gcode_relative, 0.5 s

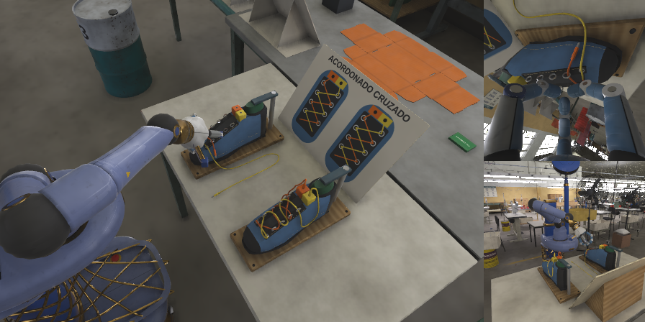R 526 5 134, 57 38 -73, -71 68 -20, 12, tips 0 -15 132, 13 7 132, -12 7 132. Base. Camera 282 -612 856, 31 53 -79, 86 -51 0

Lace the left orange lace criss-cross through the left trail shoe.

G91 G1 X-3.2 Y-30.7 Z-4.2 A24.5 B-5.2 C26.8 S12.6
M100 (base) 0.1 -0.4 0.0
